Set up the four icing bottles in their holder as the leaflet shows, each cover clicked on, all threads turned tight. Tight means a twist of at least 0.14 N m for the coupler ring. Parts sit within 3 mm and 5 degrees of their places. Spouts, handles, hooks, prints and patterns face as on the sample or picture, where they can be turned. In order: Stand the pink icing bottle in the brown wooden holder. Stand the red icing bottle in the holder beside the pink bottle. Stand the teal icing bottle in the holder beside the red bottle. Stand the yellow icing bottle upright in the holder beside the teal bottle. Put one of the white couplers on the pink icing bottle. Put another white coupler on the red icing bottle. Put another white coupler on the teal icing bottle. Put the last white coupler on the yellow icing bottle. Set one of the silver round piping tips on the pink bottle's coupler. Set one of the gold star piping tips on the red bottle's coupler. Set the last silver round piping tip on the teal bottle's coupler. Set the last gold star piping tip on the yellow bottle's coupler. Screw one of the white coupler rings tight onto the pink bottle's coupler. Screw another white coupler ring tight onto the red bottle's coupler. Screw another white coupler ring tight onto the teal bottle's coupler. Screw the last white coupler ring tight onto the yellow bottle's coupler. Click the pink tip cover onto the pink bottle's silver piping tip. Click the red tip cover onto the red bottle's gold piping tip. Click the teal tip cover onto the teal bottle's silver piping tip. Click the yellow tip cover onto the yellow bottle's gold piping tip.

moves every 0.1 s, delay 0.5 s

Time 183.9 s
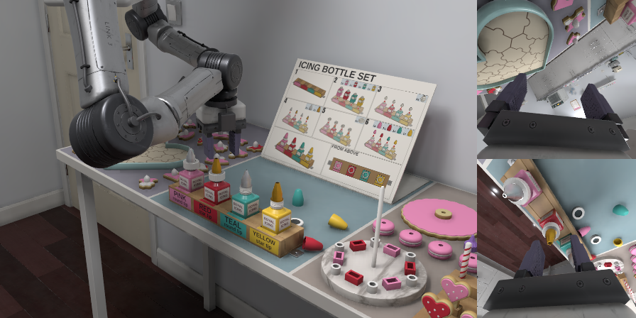C522 R495607514501600500584499554046e458569442 L459611592447564444514441420094e428558674

R508530503501444500500
R505533502501445500500
R504535501500445500500
R502535501500450500500
R501533500500459500500
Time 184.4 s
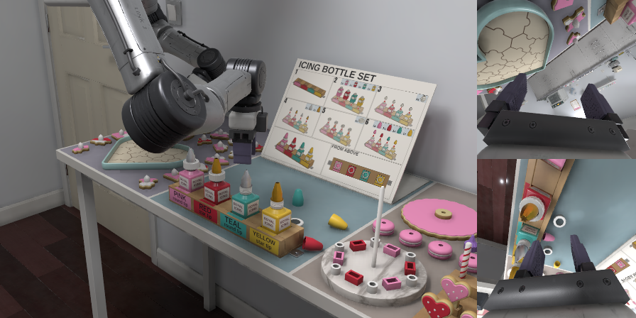C522 R507615518500600500497500600046e476561442 L459611593447564444514441420094e428558674

R500525499500473500500
R500513500501486500500
R500505500
R500501500
hold
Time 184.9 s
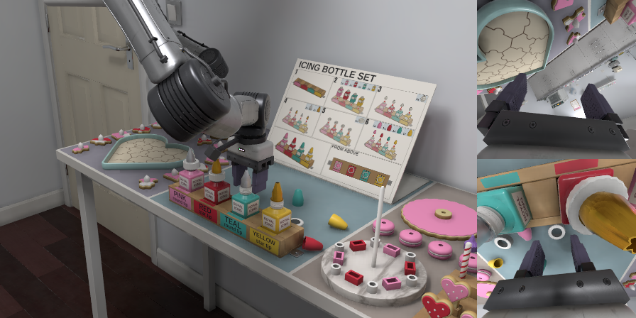C522 R508634518500600499418500557046e484558446 L459611593447564444514441420094e428558674

hold
hold
hold
R500508500
R499515501
R499516501
